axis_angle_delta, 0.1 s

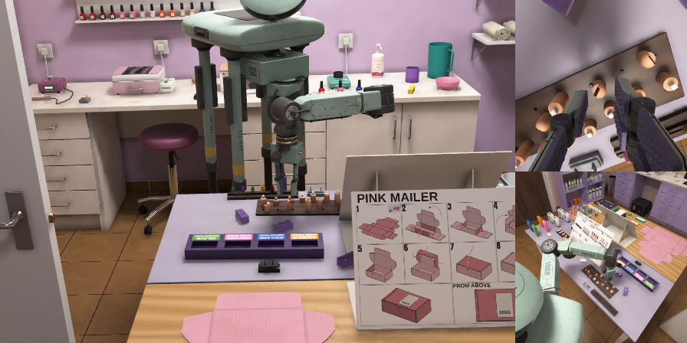R 562 -222 81, 0 0 -100, -87 -50 0, 27. Base. Camera 1973 -1147 830, -80 47 -38, 52 86 -4

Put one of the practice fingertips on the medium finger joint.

position: 0.1 0.1 -0.5
base: 0.0 0.0 0.0
